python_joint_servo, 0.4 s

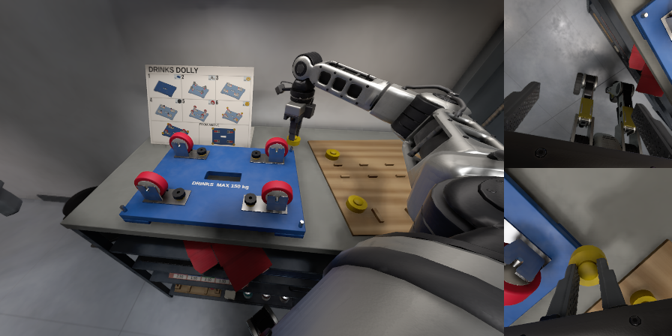R joints 76 69 -66 82 84 -100 -9, 455 -457 955, 0 0 -100, 35 -93 0, 22. L joints 120 48 -89 112 118 -103 68, 359 179 1106, 0 0 -100, 0 -100 0, 110. Torso joints 381. Base. Head -34 42. Camera 109 -47 1261, 62 -42 -67, -56 -83 0
right.servo_j([1.334, 1.206, -1.154, 1.434, 1.460, -1.748, -0.163])
right.gripper.move(0.022)
left.servo_j([2.091, 0.836, -1.561, 1.958, 2.052, -1.796, 1.179])
left.gripper.move(0.110)
torso.move(0.381)
base.move(0.000, 0.000, 0.000)
head.move(-0.593, 0.731)

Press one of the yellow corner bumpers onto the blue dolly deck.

right.servo_j([1.325, 1.223, -1.149, 1.487, 1.471, -1.749, -0.117])
right.gripper.move(0.000)
